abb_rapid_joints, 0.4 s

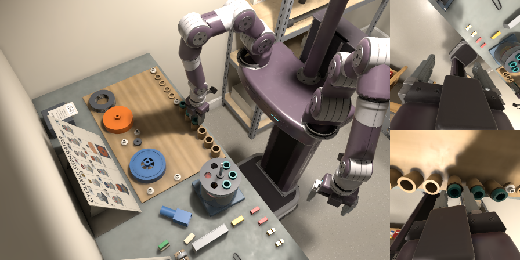R joints 8 37 44 110 1 -12 -25, 300 -221 72, 0 0 -100, 29 -96 1, 40. L joints 52 1 21 122 0 35 -20, 234 411 320, 0 1 -100, 53 -85 0, 94. Torso joints 849. Base. Camera 806 540 1313, -31 -47 -82, -85 53 1
T_ROB_R: MoveAbsJ [7.6,37.2,44.1,109.8,1.0,-11.5,-25.1], vmax, fine, tool0;
T_ROB_R: g_MoveTo 40.3;
T_ROB_L: MoveAbsJ [52.0,0.8,21.3,122.5,-0.1,35.0,-20.0], vmax, fine, tool0;
T_ROB_L: g_MoveTo 94.0;
Set_torso [848.9];
Set_base [0.0,0.0,0.0];

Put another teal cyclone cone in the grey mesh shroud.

T_ROB_R: MoveAbsJ [7.6,36.0,43.8,110.7,1.2,-10.9,-25.4], vmax, fine, tool0;
T_ROB_R: g_MoveTo 0.0;
